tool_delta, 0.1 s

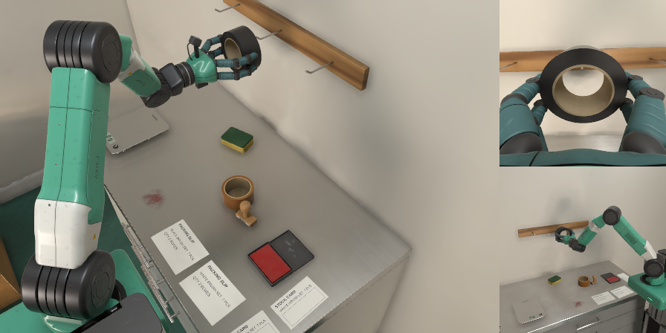R -56 603 976, 81 2 58, 58 0 -81, 103, tips 19 -59 147, 18 60 147, -18 57 147, -18 -56 147. Camera 1002, -3 73 69, 100 5 0

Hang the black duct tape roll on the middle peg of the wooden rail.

R500496534498500500485t499531499i502451495m502453494r502545494
